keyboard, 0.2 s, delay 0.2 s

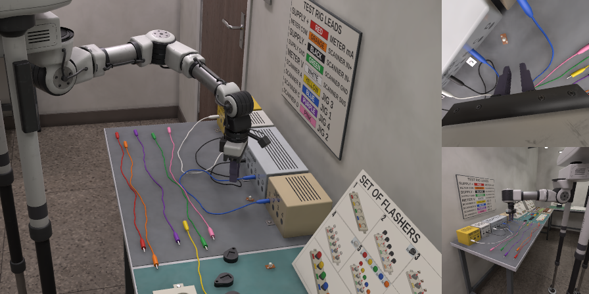R 80 861 1430, 1 100 0, -24 0 -97, 19. Base. Camera 946, 2 47 88, 100 -5 0

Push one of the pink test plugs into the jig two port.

> a7 s21 e8
